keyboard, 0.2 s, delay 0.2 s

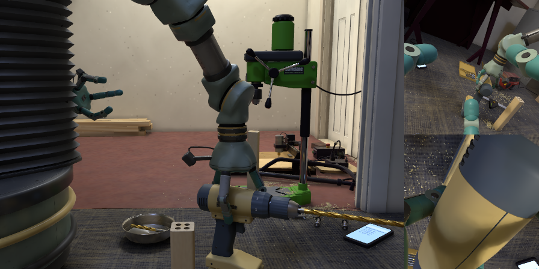R 64 280 731, 3 100 -3, 44 1 90, 55, tips 0 -30 148, 32 23 146, -29 23 147. L -265 53 1063, 94 -14 -32, -28 -84 -47, 76, tips 0 46 146, 40 -23 146, -40 -23 146. Camera 458, 0 16 99, 100 1 0

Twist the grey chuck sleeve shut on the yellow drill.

R> f4 x15 L> x1
